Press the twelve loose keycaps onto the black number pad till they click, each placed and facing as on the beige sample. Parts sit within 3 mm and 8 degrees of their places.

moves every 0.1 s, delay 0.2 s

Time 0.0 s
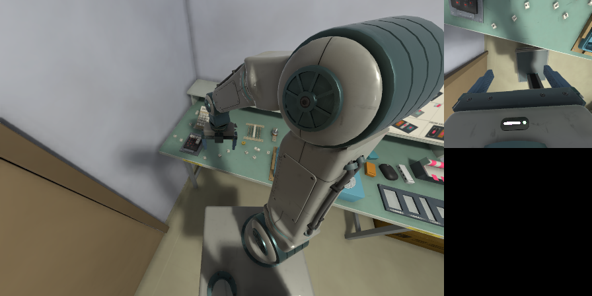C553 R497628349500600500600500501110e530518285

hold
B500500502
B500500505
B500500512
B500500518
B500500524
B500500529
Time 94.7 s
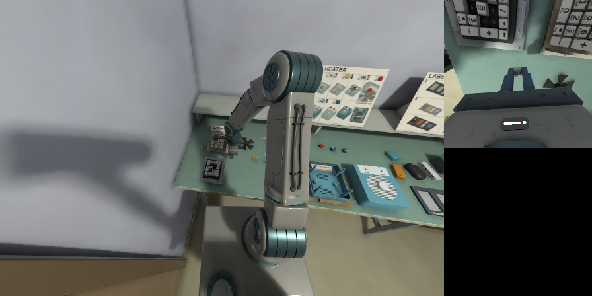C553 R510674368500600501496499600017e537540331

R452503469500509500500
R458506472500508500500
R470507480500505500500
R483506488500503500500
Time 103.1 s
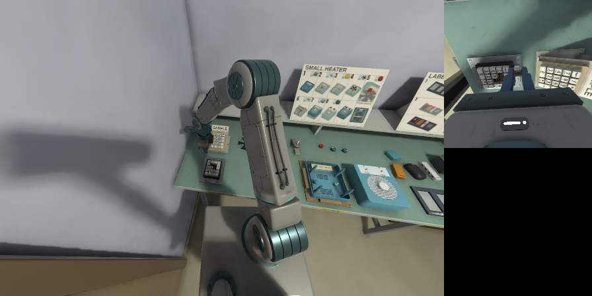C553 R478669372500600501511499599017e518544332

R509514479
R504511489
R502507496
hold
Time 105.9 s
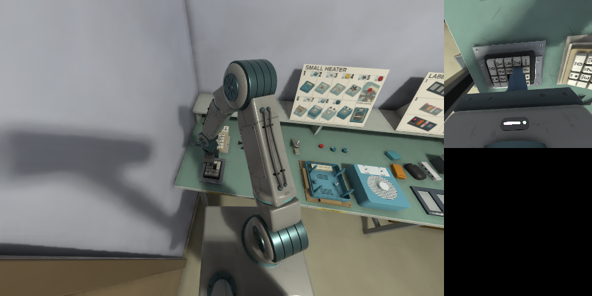C553 R484680360500600500513500599000e515544331

R500508500
R500508500
hold
R500508500
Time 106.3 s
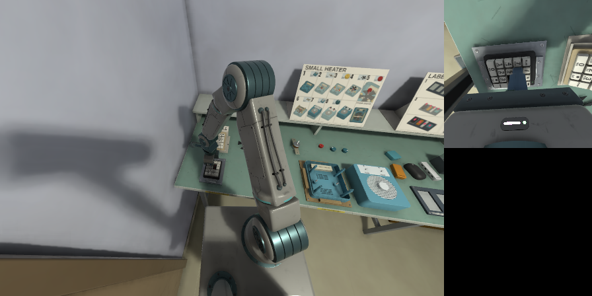C553 R484681360500600500513500599000e515545331

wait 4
R502500500
R505491500500501500510
R515479498500503500508
R527472495500505500506
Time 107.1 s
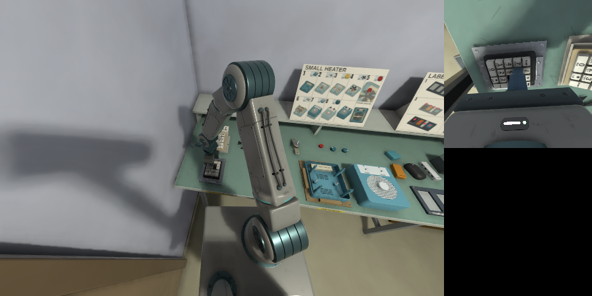C553 R485681360500600500513500599000e515544331

R541479493500508500500
R552489492500511500517
R557496492500512500500
R559499491500512500509
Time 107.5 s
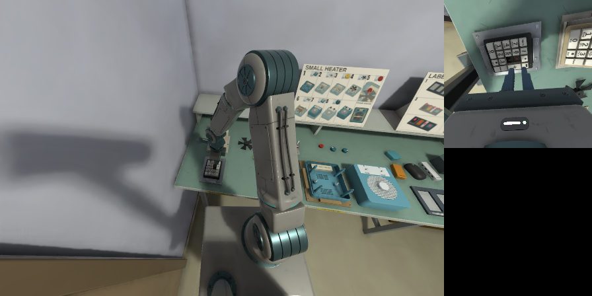C553 R496672358500600500520500598015e524537325

R559500491499512500500
R559500491499512500504
R559500491500512500500
R559500491500512500500
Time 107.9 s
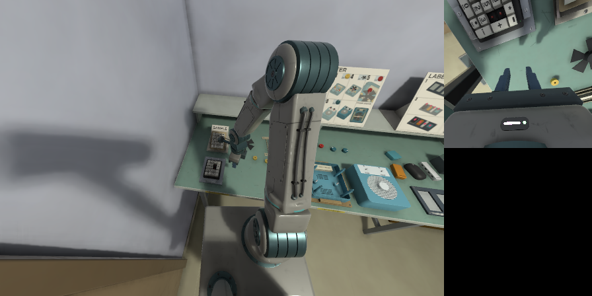C553 R521671355500600500537500593034e537532321

R559500491500512500500
R559500491500512499500
R559500491500512499500
R559500492500512500500
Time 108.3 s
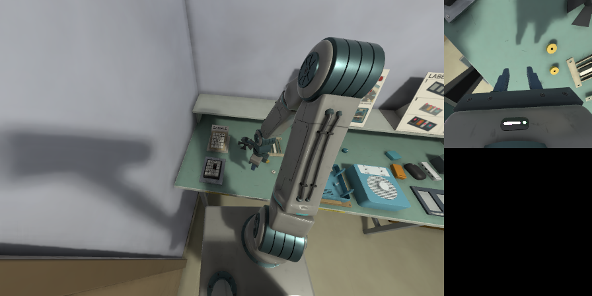C553 R546671352499600500554500584038e552531317

R557503491500512500500
R553508492500511499500
R542516494500509499500
R531522496500506500500
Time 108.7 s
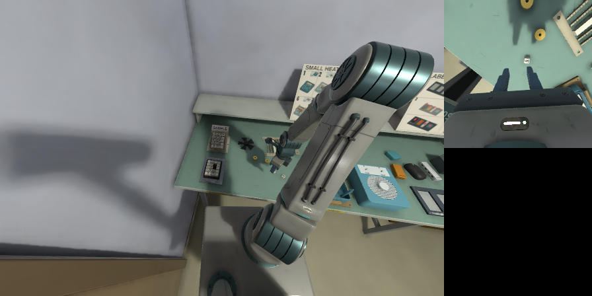C553 R571671348499600500568500573038e565532313

R518521497500503500500
R507515499
R501508500500501499500
R500503500
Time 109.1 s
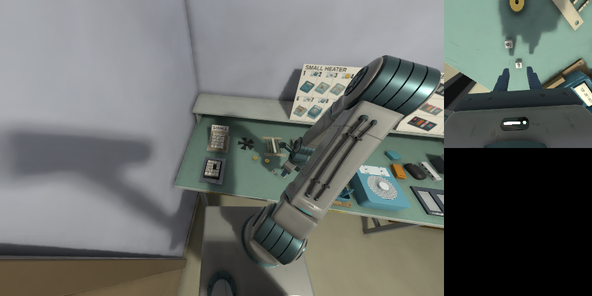C553 R585679346499600500575500567038e576538316

hold
hold
hold
R499508500500499500492
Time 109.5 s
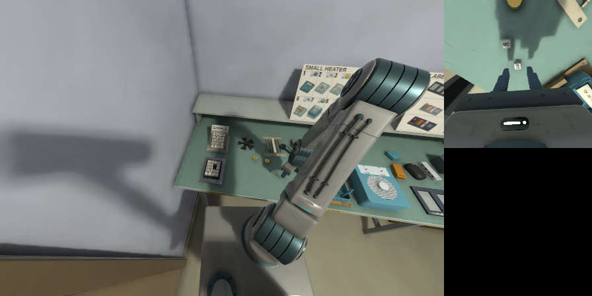C553 R586681346500600500575500566038e576540318

R499516500
R500518501
R500515501
R499509500
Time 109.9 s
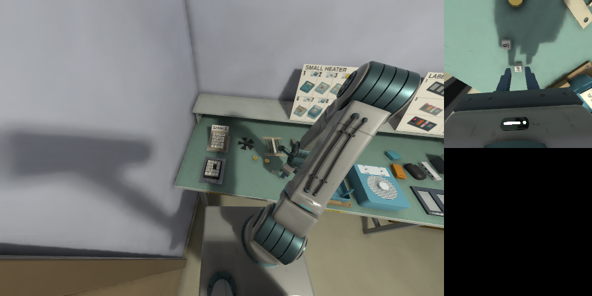C553 R586687346500600500575500567030e577543322

R500504500
R500501500
hold
R500500500500500500484
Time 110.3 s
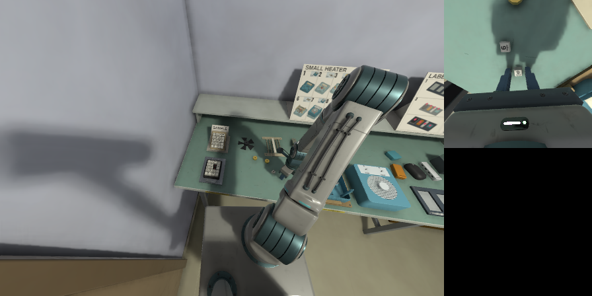C553 R585689346500600500575500567030e578545324

hold
hold
hold
hold
R500500500500500500496
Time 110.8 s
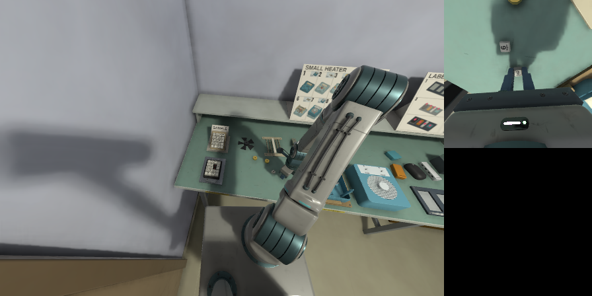C553 R585689347500600500575500567017e578545324

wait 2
R500491500
R498481500
R491469501500502500500
R481463502500505500500
R466469505500508500500
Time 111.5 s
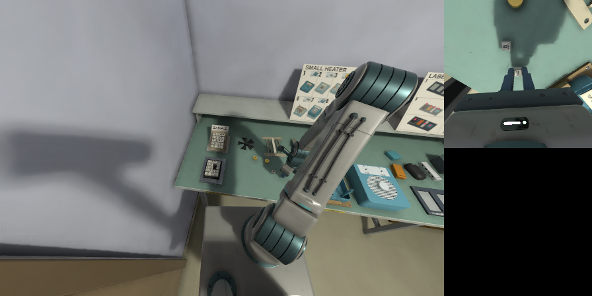C553 R585684347500600500575500566017e576542321

R452482507499512501500
R444492509499514501500
R440498510500515500500
R439500510500516500500
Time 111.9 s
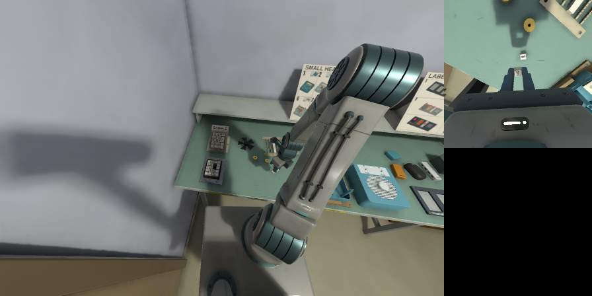C553 R569673349500600500584500555017e564533315

R438500509500516500500
R438500509500516500500
R438500509500516500500
R439500510500516501500e454504502
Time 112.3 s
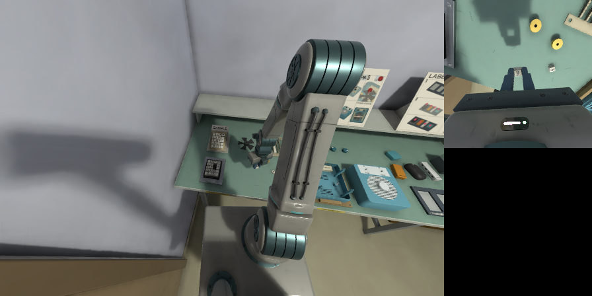C553 R542672352501600500594500534017e545532319

R439500510500515501500e455505500
R438500509500515500500e457506498
R439501509501515500500e459508497
R444503508501514500500e462510498
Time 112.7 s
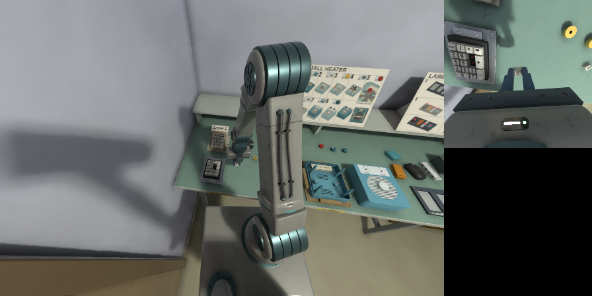C553 R516673356500600499599500511017e525533320

R451505508500513501500e466511499
R465506505500509501500e476510501
R479506503500505500500
R491504501500502500500
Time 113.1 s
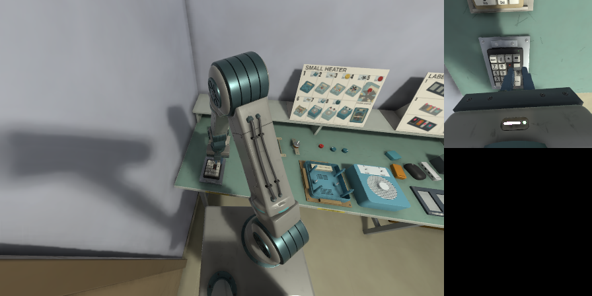C553 R493674359500600500600500491017e508537319

R498502501
hold
hold
hold
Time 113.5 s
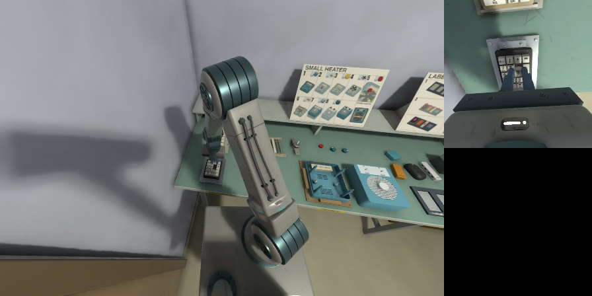C553 R489676360500600500599500488017e504540320

R500504499500501500500
R501508499
R501510500
R501510500
R501508500
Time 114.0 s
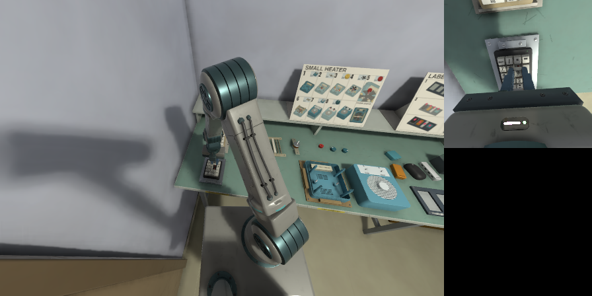C553 R489677359500600500599500487017e503541321

R500505500
R500502500
R500501500500500500510
R500500500500500500506
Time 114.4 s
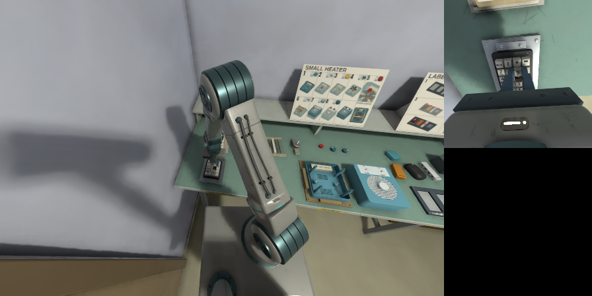C553 R489681359500600500599500487017e503543323

hold
hold
hold
hold
R501498500
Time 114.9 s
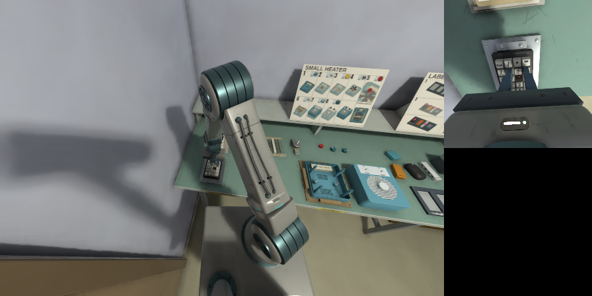C553 R489681359500600500599500487023e502543323

R501496500500500500477
hold
hold
hold
hold
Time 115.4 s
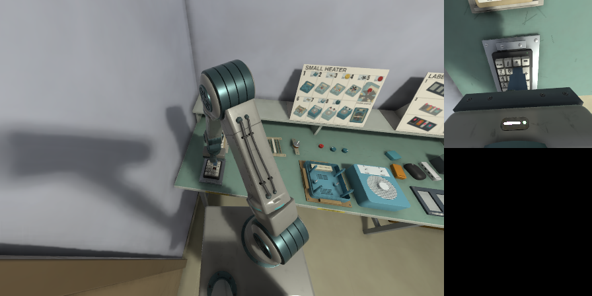C553 R490680359500600500599500487000e503542323

R500502500
R500505500
R500508500
R500508500
R500509500
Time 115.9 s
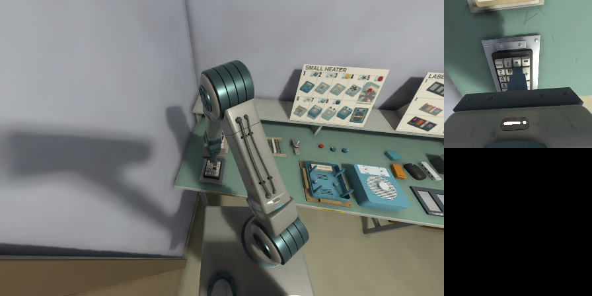C553 R490681359500600500599500487000e503543323

R500508500500500500500
hold
hold
hold
R501501500
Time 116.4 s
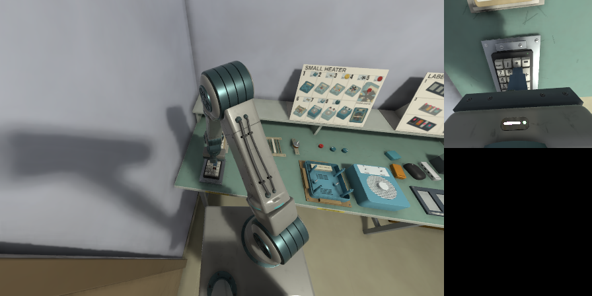C553 R489681360500600500599500487000e502543324

R504492499500499500510
R514481498500496500508
R525473497500493500510
R538478497500490500500
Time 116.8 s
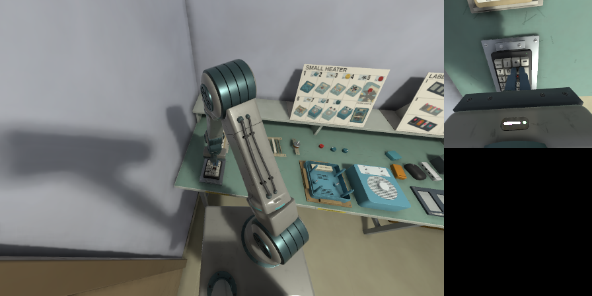C553 R491679359500600500599500488010e504542322

R548487496500487500512
R555494495500485500500
R557498494500485500508
R557500494500485500500
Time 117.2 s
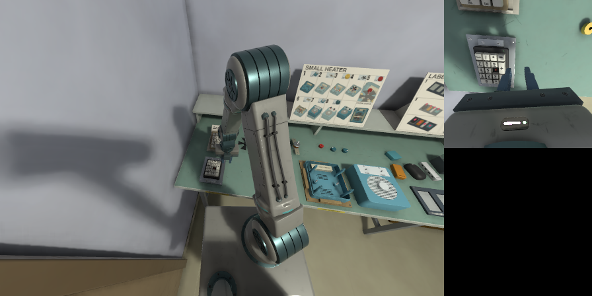C553 R508671358500600500600500505028e516534319

R556500495500485500500
R557500495500484500500
R557500494499484499500
R557500494499485499500
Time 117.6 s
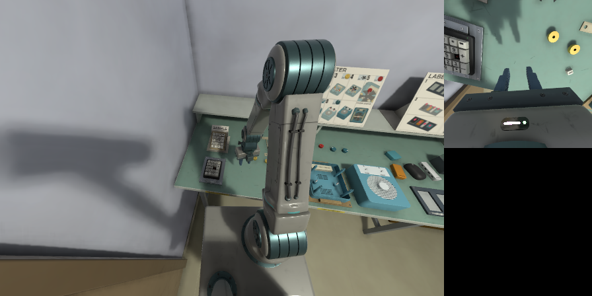C553 R533671356499600501596500527036e533532320

R556501495500485500503
R554504495500485500500
R551509495500486500500
R540516497500489499500
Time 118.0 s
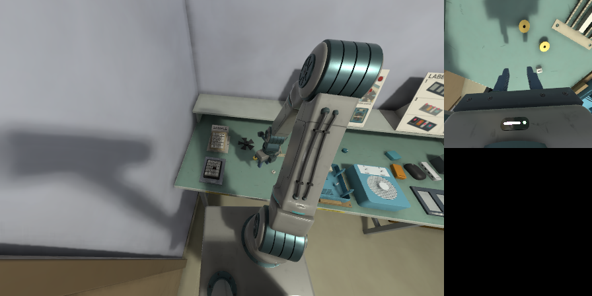C553 R557671354499600500587500549039e551532319

R528521498500493499500
R515520499500496500500
R507515499
R502508499
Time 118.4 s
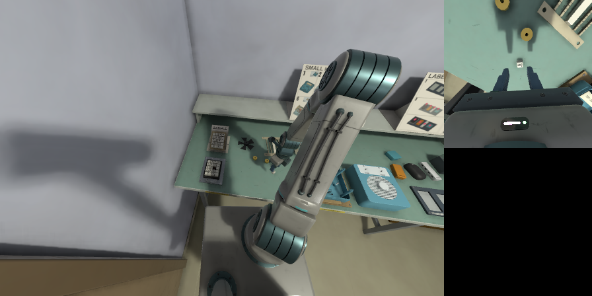C553 R572678353500600500579500561039e564537321

hold
hold
hold
hold
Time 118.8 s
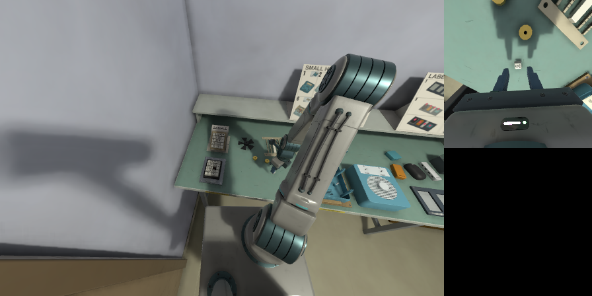C553 R573681353500600500579500561039e567540324

R499508501500500499491
R499516501
R499519502
R499516501
R500509500
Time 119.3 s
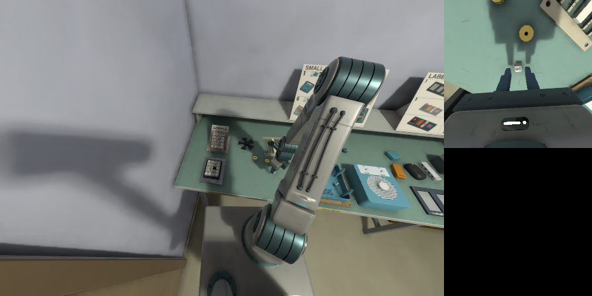C553 R573686353500600500579500561030e566542327

R500504500
hold
hold
R500500500500500500484
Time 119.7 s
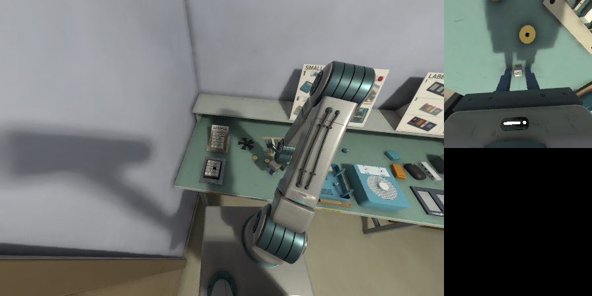C553 R573689353500600500579500561030e567546331

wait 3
R500500500500500500496
hold
hold
R500491500
R498482500500501500500
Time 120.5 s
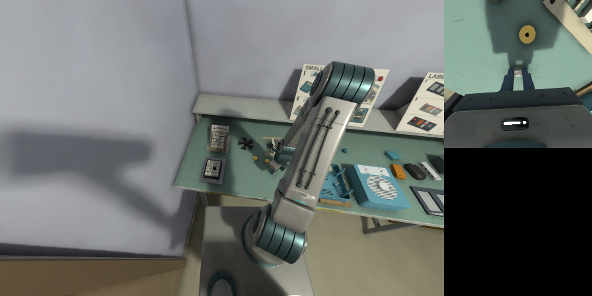C553 R573690353501600500579500561017e567546331

R492470500500506500500
R485464500500512500500
R471469500500523500500
R459481501500533501500
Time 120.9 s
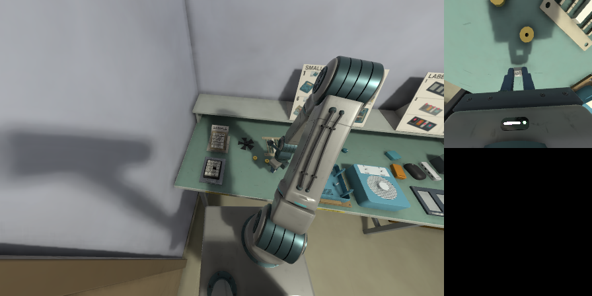C553 R571682354501600500581500558017e564540326

R451492502500539501500
R448497502500542500500
R446499502500544500500
R446500502500544500500
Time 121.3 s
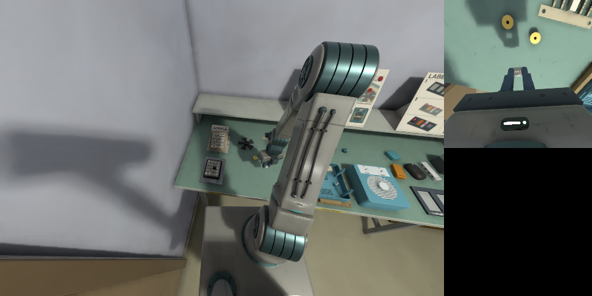C553 R556673354500600500598500518017e549533320

R447501501500543500500
R447500502500543500500
R446500502500543501500
R446500502500543501500
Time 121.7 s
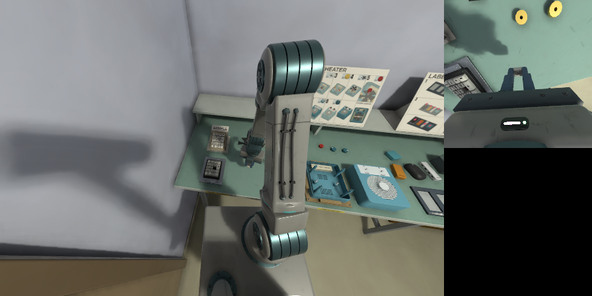C553 R533673354501600500589499455017e528533320

R447500502500544500500
R447501501500543500500
R450503501501540500500
R456505502501536500500
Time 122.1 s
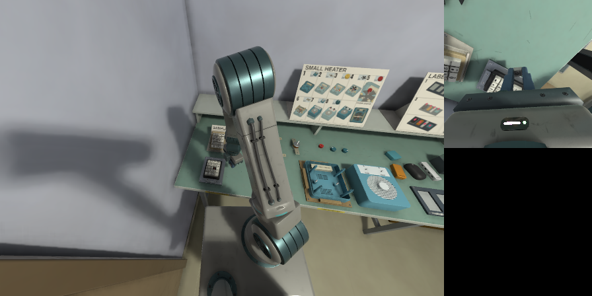C553 R510673354500600500543500410017e507535315

R469506501500526500500
R482507500500515500500
R493504501500507501500
hold
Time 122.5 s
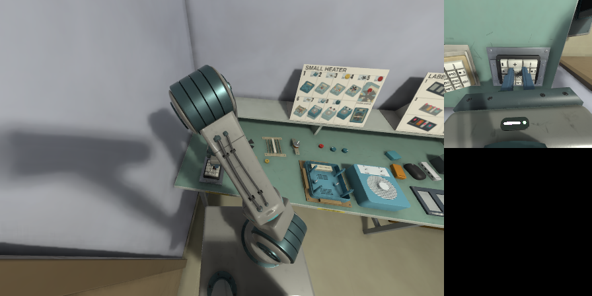C553 R492675355501600500494500400017e491541309

R500500500
hold
hold
hold
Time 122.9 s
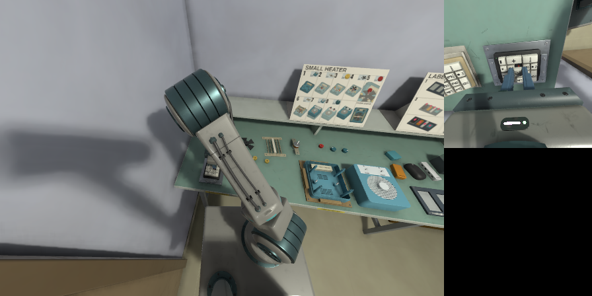C553 R489676355500600500487500401017e489542310

R500504499
R499508499500500499500
R499510499
R499509499
R500507500
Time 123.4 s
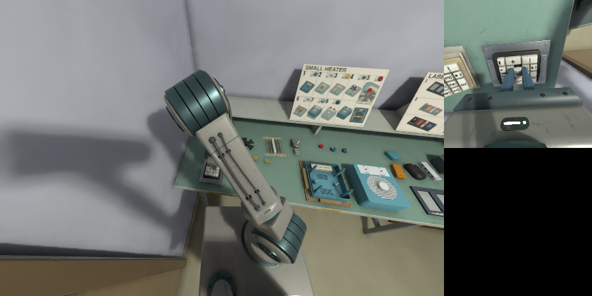C553 R489678354500600500487500401017e488543310

R500505501
hold
R500501500500500500510
R500500499500500500506
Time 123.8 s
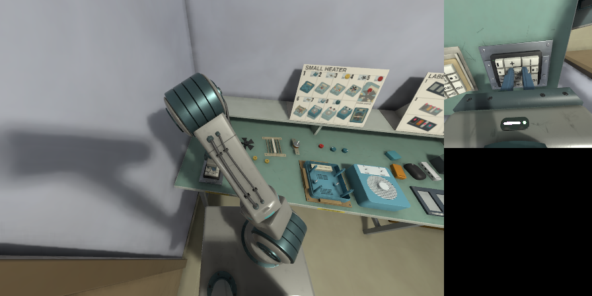C553 R489681354501600500487500401017e488545312

hold
R500500500
hold
hold
